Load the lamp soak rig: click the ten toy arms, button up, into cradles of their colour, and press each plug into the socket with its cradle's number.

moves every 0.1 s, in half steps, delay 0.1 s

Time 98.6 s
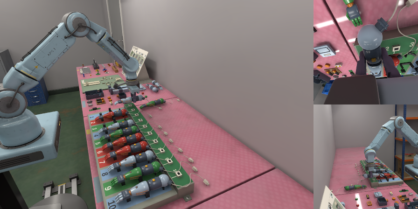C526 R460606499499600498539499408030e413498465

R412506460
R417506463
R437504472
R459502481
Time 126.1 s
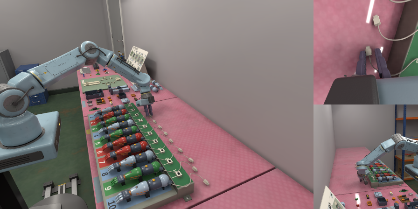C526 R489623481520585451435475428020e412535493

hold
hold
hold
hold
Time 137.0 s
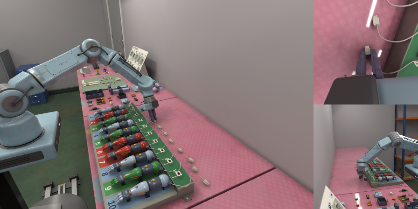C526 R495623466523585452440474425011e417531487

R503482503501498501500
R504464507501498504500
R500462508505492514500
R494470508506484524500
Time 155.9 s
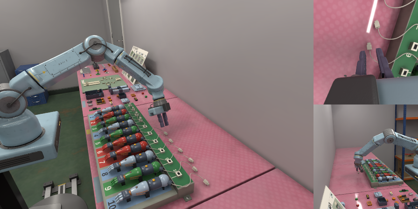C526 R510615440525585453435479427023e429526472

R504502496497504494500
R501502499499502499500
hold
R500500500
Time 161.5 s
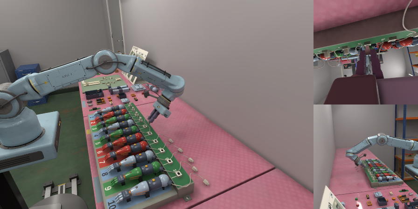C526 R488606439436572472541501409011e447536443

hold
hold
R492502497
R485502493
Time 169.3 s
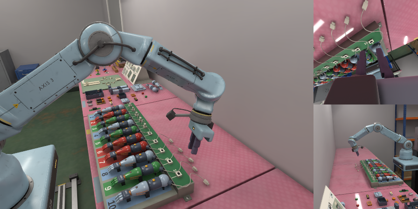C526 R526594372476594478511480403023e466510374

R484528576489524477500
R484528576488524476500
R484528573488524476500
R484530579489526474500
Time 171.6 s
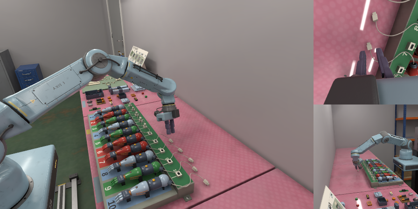C526 R516616425511588454439469427023e444534419

hold
R499508499502498496500
R496516496502494493497
R493524493502492490500
R495528491502492490500
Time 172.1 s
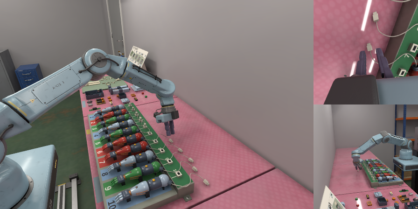C526 R515617425514588455440471425020e442533420

R495526491
R496520493
R497512497500498500500
R499504499
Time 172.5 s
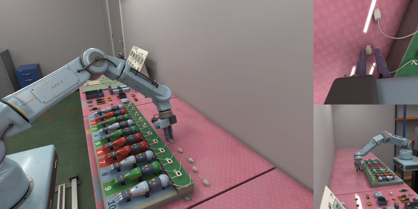C526 R514623423519588456442474423020e440533421

hold
hold
R500500500500500500480
hold
hold
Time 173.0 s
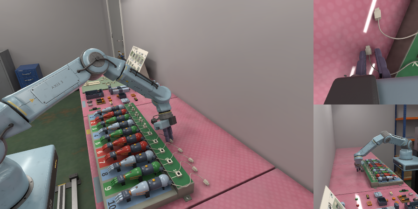C526 R514623423520588456442474422020e440533421

hold
hold
hold
hold
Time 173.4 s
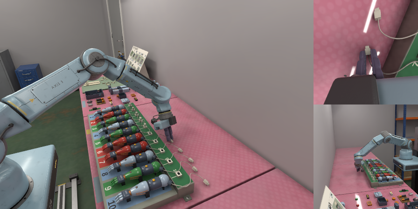C526 R514623423520588456442474422011e440533421

hold
R503482503
R504464507501498504500
R500460508505492514500
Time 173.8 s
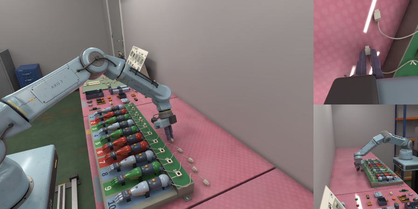C526 R514621424519588457443474422011e440532421

R493470507508486523500
R490476504508482528500
R486480502508480531500
R487482501509480530500
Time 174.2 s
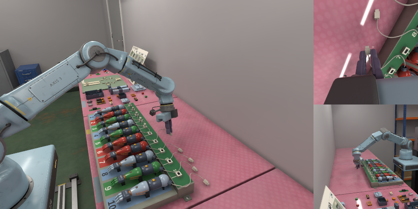C526 R513614425508593463457470415011e444526416

R486482502509480530500
R486482502509480530500
R486482502508480531500
R487482501508480531500
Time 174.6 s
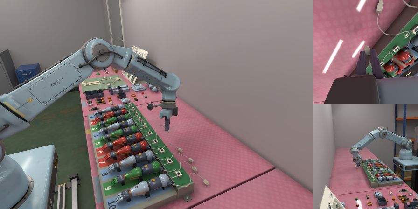C526 R510610425491595470478469408011e449523409

R484486501509482530500
R483490500509482530500
R482492498509480530500
R479496498508480531500
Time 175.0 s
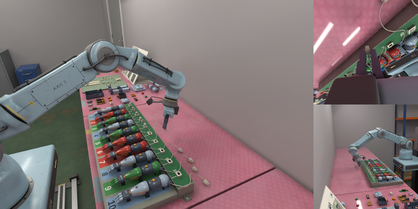C526 R506607426474593474499473404011e455523404

R477498497508482531500
R476500495509482530500
R477498497509480530500
R476498495511480531500
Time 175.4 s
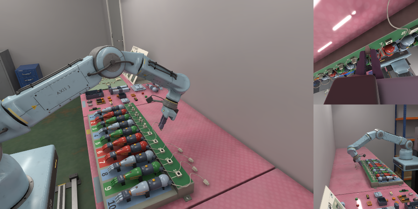C526 R500606425454585475521483404011e460528400

R477498497509480530500
R479496495508482528500
R480498497506484527500
R485500495505486523500
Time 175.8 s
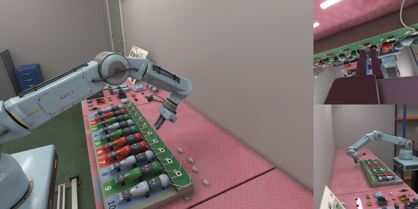C526 R496606424440576473536496407011e464533398

R490498498505490514500
hold
hold
hold
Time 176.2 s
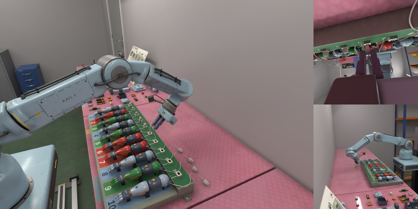C526 R494606424437572473541501409011e465534398

R493502496499500501500
R485504493499498501500
R483502491
R485502493499498499500
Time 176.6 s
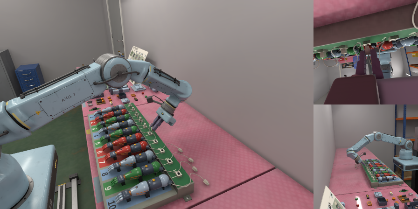C526 R492606423436572472541501409011e464533398

R489502494
R490504496
R496506498
R500508500
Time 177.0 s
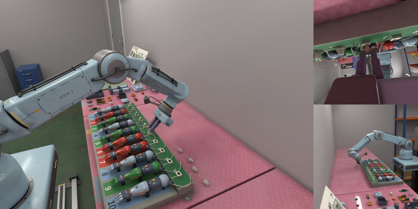C526 R490607422437572471542500409011e463530398

R500510500
R500510500
R499514499
R497518497
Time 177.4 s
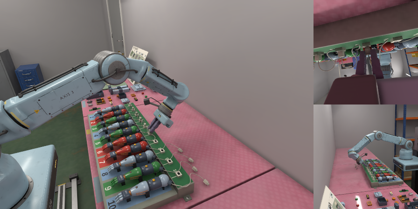C526 R490608422437572471542500409011e463531398

R497522497
R496518496
hold
hold
R499508499
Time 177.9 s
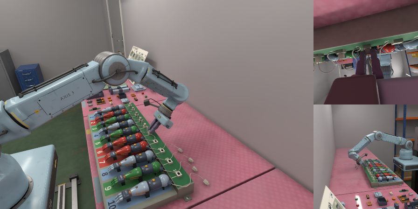C526 R490609422437572471542500409010e463531398

R500500500
R500498500500500500500
hold
hold
R500498500500500500512
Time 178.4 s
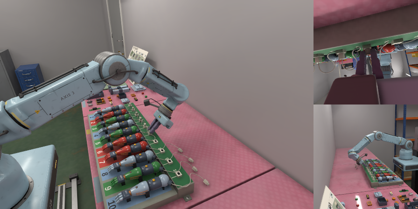C526 R490609422437572471542500409010e463531398

hold
hold
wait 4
R501500501
R500498506
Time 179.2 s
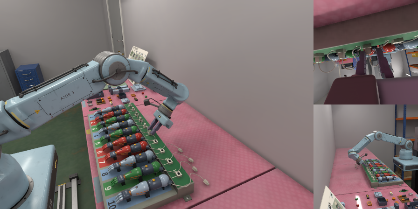C526 R490609422437572471542500409023e463531398

R504494507502500496500
R508488506505500487500
R515480507510500479500
R518476510512500475500
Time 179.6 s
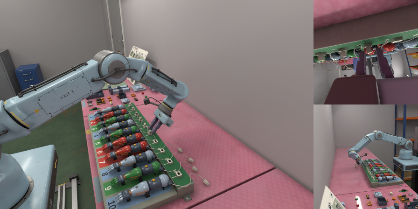C526 R491608423440575472542499409023e462529398

R522476506508506470500
R525478501502512470500
R527480494497518470500
R527484488494520470500
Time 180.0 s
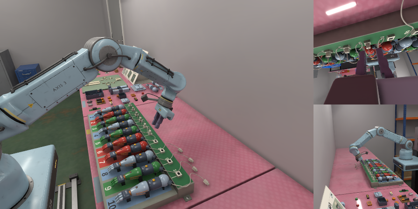C526 R496602424458588478536494407023e457517397

R526482487492522472500
R524482488492522474500
R527484488492522472500
R527484488492520472500
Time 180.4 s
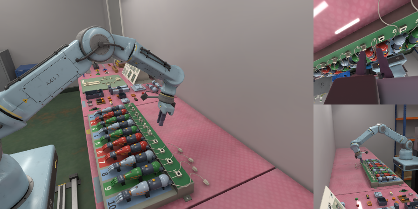C526 R501599421472594479520484403023e453512397

R524484488492520474500
R526484487491522473500
R526484487492522472500
R524484488494520473500
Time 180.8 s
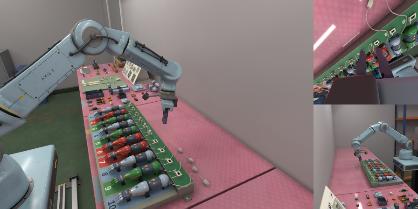C526 R508595418490596475497475403023e447507399

R526494487491522473500
R526504487491522473500
R526518487492522472500
R526532487492520472500
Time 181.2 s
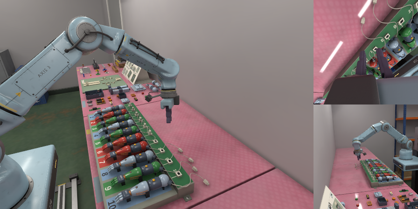C526 R513594415505595469475472407023e443508403

R526544487491520473500
R526548487492522474500
R524548488494522473500
R524550485492522472500
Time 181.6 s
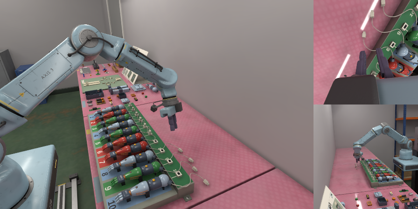C526 R518602412517591462458472414023e443514409

R523548486492520474500
R522544488494518476500
R516532491495514480500
R509520495496508487500
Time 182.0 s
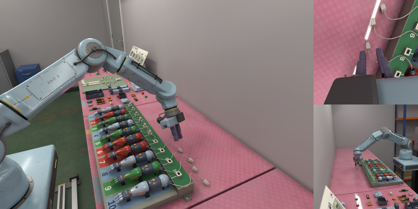C526 R523613409528584454440478423023e442526417

R506510497
R501504499
hold
hold
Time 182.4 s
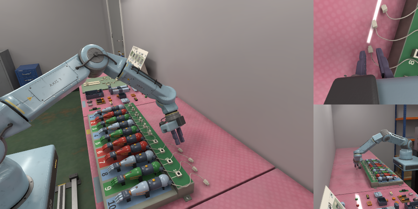C526 R525616408531582451436480426023e441530419

R497518497497502503500
R494534494496504504500
R493536493
R493526493499502501500
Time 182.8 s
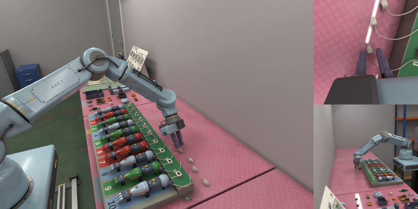C526 R524620408529581449435477427023e442533420

R496514496
hold
hold
R500500500500500500477
hold
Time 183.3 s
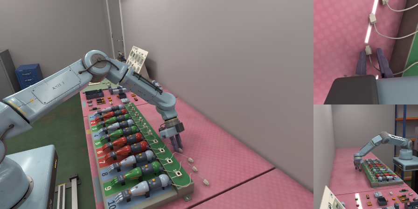C526 R523623407528581448435477428023e443535420

hold
hold
hold
hold
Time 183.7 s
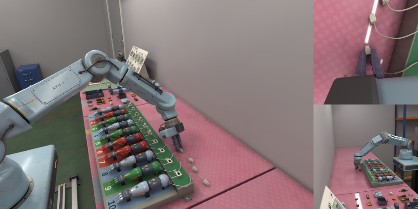C526 R523623407528581448435477428011e443535420

hold
hold
R503482503
R503464506501498504500
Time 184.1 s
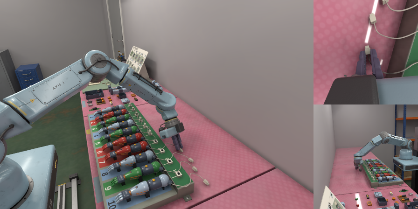C526 R523623407528581448435477428010e443535420

R498462507505490514500
R494470506508484523500
R490478507508482528500
R487482507509482530500
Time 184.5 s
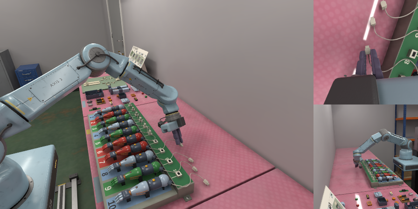C526 R523616408523585453442473423010e444527416

R487486504509482530500
R486484502509482530500
R487484504509480533500
R486484505511480531500
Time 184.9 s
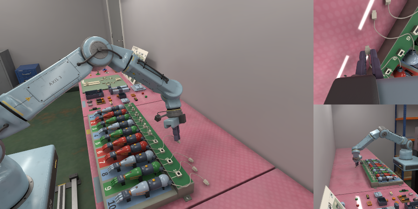C526 R519612409507592463463468413010e451520406

R487484504509480530500
R484484504509482530500
R484488501509482530500
R484490501509482530500
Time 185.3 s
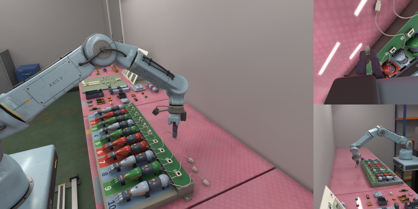C526 R516608410490595470484468407010e456519399

R480492499508480531500
R477498499508480531500
R477500499509482530500
R479498498509482530500
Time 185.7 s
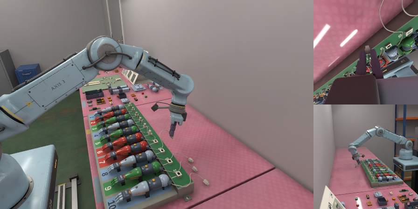C526 R512607410473592473505474404010e461521394

R477498499509482530500
R477498499509480530500
R476498498509480530500
R477498497509482530500
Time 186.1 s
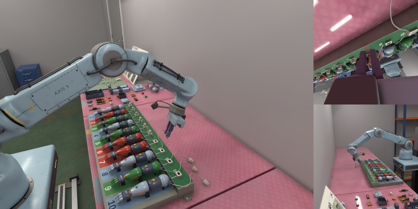C526 R507607410458587475522483404010e464524392

R479500498508482531500
R482498498508484528500
R486498497507488521500
R490498498504492513500
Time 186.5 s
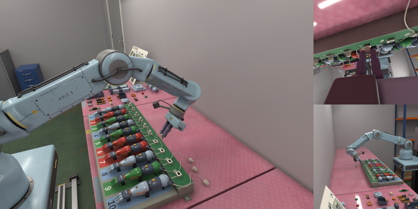C526 R503606410443578474537496407010e467529390

R494500500503496506500
hold
hold
hold
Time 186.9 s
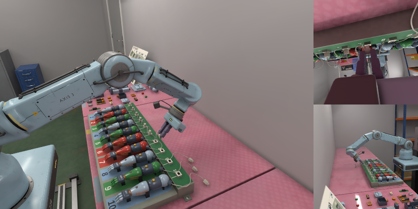C526 R501606410439575474541501409010e468530390

R494500497
R486500494500498500500
R480502491
R480502491499498499500
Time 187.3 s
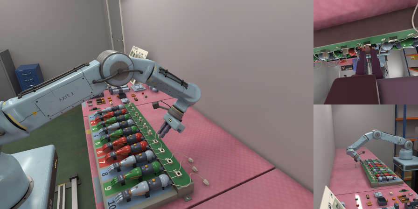C526 R500606409439575473541501409010e468528390

R485504493
R490504496
R497506497
R500508500
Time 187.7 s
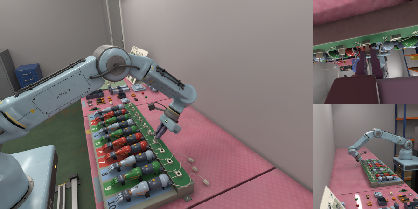C526 R497607407440575472542500409010e466525390

R500510500
R500512500
R500516500
R499520499
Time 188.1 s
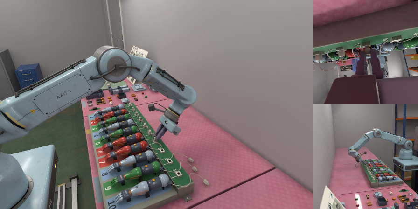C526 R496608407440575472542500409010e467526390

R496524498
R497526497
hold
R497518497
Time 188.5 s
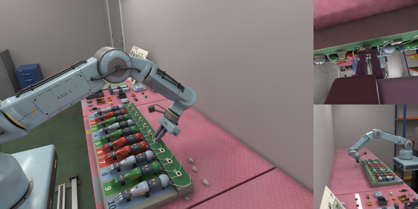C526 R496609407440575472542500409010e467527390

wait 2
R499508499
R500500500500500500500
R501498501
hold
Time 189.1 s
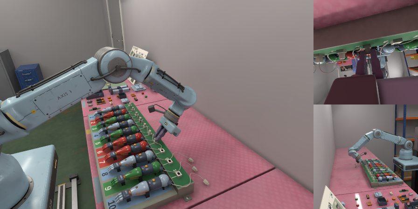C526 R496609407440575472541499409010e467526390

hold
R501496501500500500512
hold
hold
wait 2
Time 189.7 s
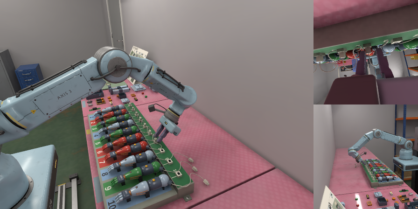C526 R497609408440575472541500409023e467526390

hold
R499500501
R500498506
R503494509503500494500
R508488506505500487500
R515480507510500479500
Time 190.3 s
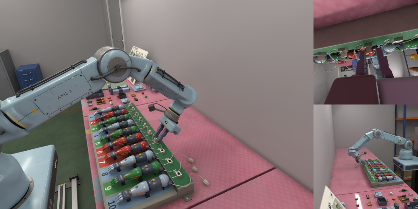C526 R497608409441576473541500409023e466526390

R521476510512500472500
R525482503506508469500
R528496495501516469500
R531506489497520470500
